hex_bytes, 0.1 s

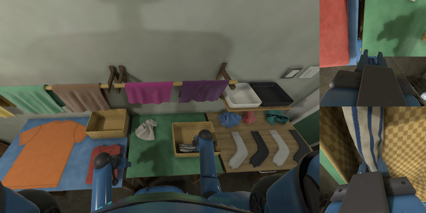R 260 878 317, -1 100 5, -3 -6 100, 30. L -201 803 185, 25 96 15, 97 -26 1, 29. Base. Head -3 52. Camera 1684, 0 78 62, 100 0 0

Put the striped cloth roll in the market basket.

800800800800800800B68800800800800800800B1A800800800800800
